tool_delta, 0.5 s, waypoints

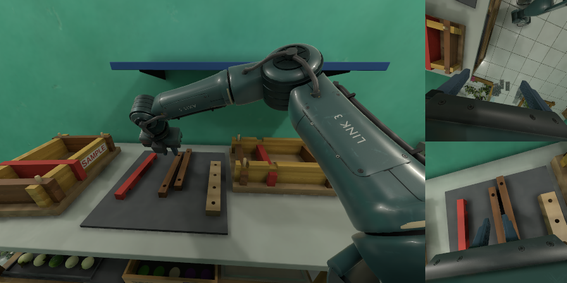R -149 280 450, 3 85 52, 100 0 -5, 27. L -534 84 86, 1 100 0, 6 0 -100, 110. Base. Camera 1239, 0 47 88, 100 0 0

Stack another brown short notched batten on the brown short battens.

R462498565499500501500 L500500500 B500500500
